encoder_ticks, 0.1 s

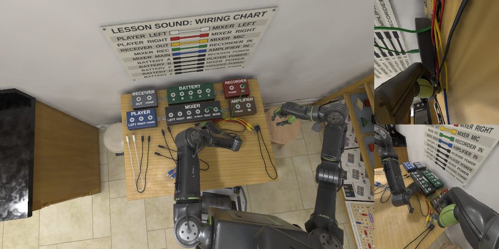R joints 54 25 -22 90 79 -99 1, 496 -117 1077, -32 29 -90, 65 76 1, 6, tips 15 32 124, 15 62 126, 6 43 74, -10 40 66, -22 39 60. L joints 79 10 -127 87 49 -107 91, 450 206 831, -22 76 -61, -95 -31 -4, 0, tips 14 -41 125, 16 -57 127, 6 -44 74, -10 -40 66, -22 -39 60. Torso joints 460. Base. Camera 239 246 1965, 21 3 -98, 13 -99 0
2666,2338,1800,3069,2952,926,2057,6,15,32,124,15,62,126,6,43,74,-10,40,66,-22,39,60,2947,2158,599,3032,2608,831,3086,0,14,-41,125,16,-57,127,6,-44,74,-10,-40,66,-22,-39,60,460,0,0,2048

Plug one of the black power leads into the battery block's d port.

2667,2337,1799,3068,2952,926,2057,6,15,32,124,16,61,125,6,43,74,-10,40,66,-21,39,60,2943,2161,598,3033,2608,838,3087,0,15,-46,124,18,-48,124,6,-43,74,-10,-40,66,-21,-39,60,460,0,0,2048
